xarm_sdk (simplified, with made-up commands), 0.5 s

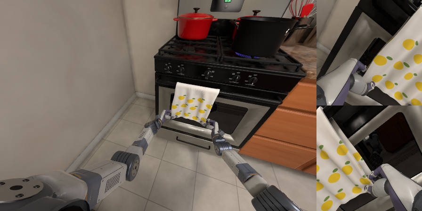R 761 -80 530, 50 84 -23, 87 -48 13, 1, tips 15 39 125, 21 56 126, 4 54 126, -12 52 122, -28 54 110. L 761 116 531, 50 -84 -22, -87 -48 -13, 6, tips 16 -33 124, 21 -55 126, 4 -55 125, -12 -53 122, -27 -54 110. Base. Head 19 41. Camera 130 28 1161, 71 25 -65, 33 -94 0
right.set_servo_cartesian([760.7, -80.0, 529.5, 150.9, -75.0, 89.2])
right.set_gripper_position(11)
right.move_thumb(15.0, 38.6, 125.3)
right.move_index(21.0, 55.8, 125.9)
right.move_middle(4.1, 54.0, 125.7)
right.move_ring(-12.5, 51.5, 122.1)
right.move_little(-28.1, 53.8, 109.6)
left.set_servo_cartesian([760.5, 116.2, 530.8, -149.2, -75.1, -91.0])
left.set_gripper_position(57)
left.move_thumb(15.6, -33.2, 124.0)
left.move_index(20.9, -54.6, 125.6)
left.move_middle(4.2, -54.6, 125.3)
left.move_ring(-12.4, -53.4, 121.9)
left.move_little(-27.5, -53.9, 109.6)
base.move(0.0, 0.0, 0.0)
head.move(19.3, 40.9)

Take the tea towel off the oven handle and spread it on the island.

right.set_servo_cartesian([760.7, -79.9, 529.5, 150.8, -75.0, 89.3])
right.set_gripper_position(0)
right.move_thumb(16.6, 62.2, 117.4)
right.move_index(19.7, 40.3, 121.7)
right.move_middle(4.8, 45.3, 122.5)
right.move_ring(-12.5, 47.4, 122.0)
right.move_little(-27.0, 49.7, 109.5)
left.set_servo_cartesian([760.5, 116.2, 530.9, -149.2, -75.1, -91.0])
left.set_gripper_position(0)
left.move_thumb(15.0, -42.1, 124.0)
left.move_index(20.9, -47.2, 124.7)
left.move_middle(4.2, -46.6, 125.4)
left.move_ring(-12.4, -47.4, 121.9)
left.move_little(-27.9, -49.8, 109.5)
